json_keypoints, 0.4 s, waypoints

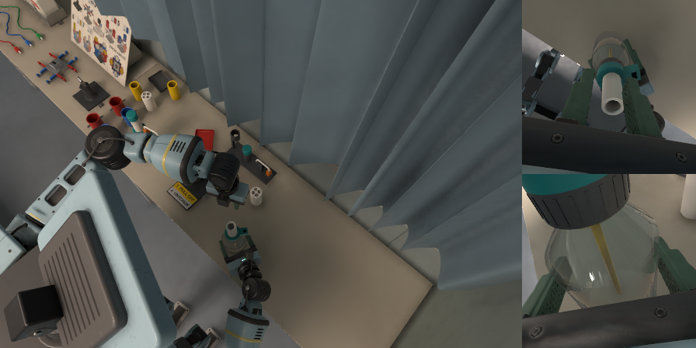R 417 -53 64, 45 83 -33, 88 -47 0, 82. L 462 -20 278, -4 -4 -100, 33 -95 3, 30. Base. Camera 219 -314 1282, 34 25 -91, 61 -79 1
{"right": {"points": [363.9, -152.7, 103.5, 372.6, -28.8, 63.9, 462.3, -76.9, 63.8]}, "left": {"points": [467.1, -15.5, 398.0, 470.6, -44.1, 278.9, 454.2, 3.4, 277.6]}, "base": [0.0, 0.0, 0.000]}

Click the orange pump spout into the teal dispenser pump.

{"right": {"points": [364.1, -152.3, 102.5, 376.4, -30.9, 62.2, 457.8, -74.4, 61.7]}, "left": {"points": [497.7, 16.5, 362.1, 519.4, -4.1, 243.3, 473.9, 17.3, 241.9]}}
